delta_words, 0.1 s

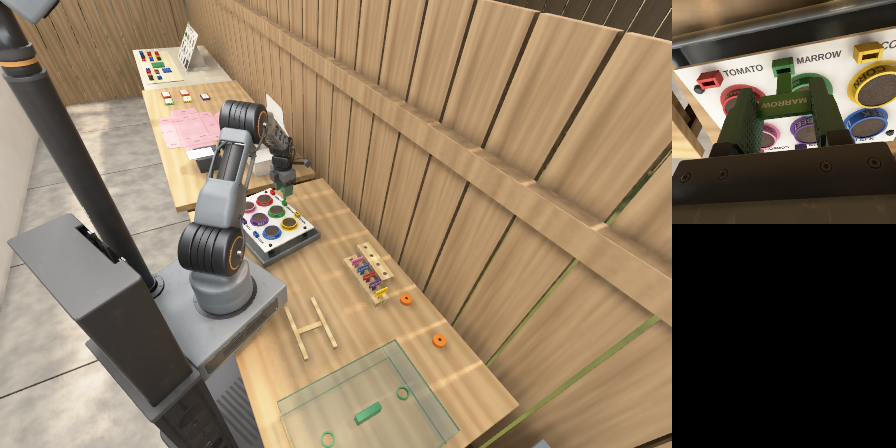R -156 757 1015, 0 100 0, 65 0 -76, 44. Base. Camera 1691, 4 67 74, 100 -6 0

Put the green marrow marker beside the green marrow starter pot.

R down 5 close 5 B500500500
